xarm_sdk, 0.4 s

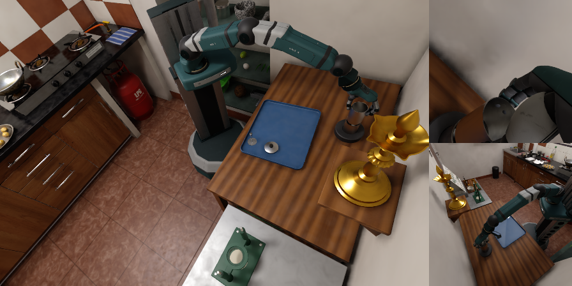R 667 490 163, 0 0 -100, 79 61 0, 53, tips 14 10 124, 21 78 125, 4 78 125. Base. Camera 1083 -164 963, -58 6 -81, 38 90 -20
arm.set_servo_cartesian([667.0, 489.5, 162.9, 179.9, 0.1, 127.9])
arm.set_gripper_position(468)
arm.move_thumb(14.4, 10.3, 124.2)
arm.move_index(21.3, 78.3, 125.2)
arm.move_middle(3.9, 78.0, 125.0)
base.move(0.0, 0.0, 0.0)

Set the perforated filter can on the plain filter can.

arm.set_servo_cartesian([666.9, 489.7, 149.6, 179.8, 0.1, 128.0])
arm.set_gripper_position(335)
arm.move_thumb(14.6, 21.5, 123.3)
arm.move_index(20.9, 71.5, 124.6)
arm.move_middle(4.1, 74.1, 124.2)
